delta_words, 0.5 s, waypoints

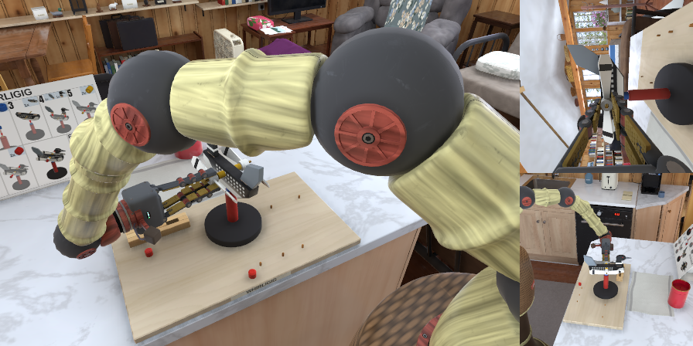R -125 494 628, 80 1 60, -1 100 0, 21. Base. Camera 692, -1 60 80, 100 2 0

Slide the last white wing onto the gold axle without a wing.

R right 2 away 1 open 18 B500500500
